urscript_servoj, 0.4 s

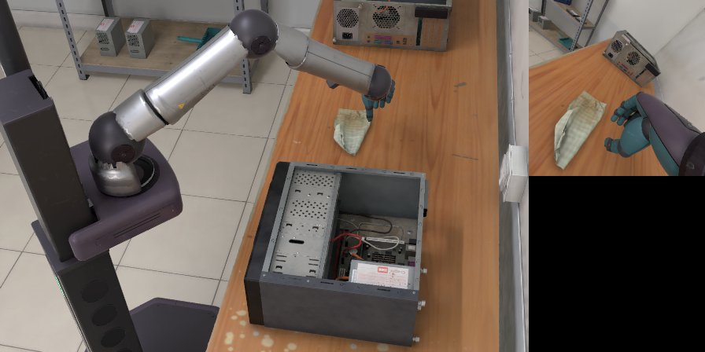R joints 11 63 -1 63 60 43 -99, 734 -2 108, 9 9 -99, 69 71 13, 31, tips 15 17 125, 21 63 126, 4 63 125, -12 63 121, -28 69 109. Torso joints 692. Camera -205 -1105 1252, 35 63 -69, 84 -53 -7
servoj([0.1833, 1.1024, -0.0134, 1.0997, 1.0551, 0.7524, -1.7244])
rq_move(174)
set_thumb([0.015, 0.017, 0.125])
set_index([0.021, 0.063, 0.126])
set_middle([0.004, 0.063, 0.125])
set_ring([-0.012, 0.063, 0.121])
set_little([-0.028, 0.069, 0.109])
set_torso([0.692])

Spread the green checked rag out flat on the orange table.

rq_move(233)
set_thumb([0.016, 0.040, 0.120])
set_index([0.021, 0.054, 0.123])
set_middle([0.004, 0.057, 0.123])
set_little([-0.028, 0.064, 0.109])
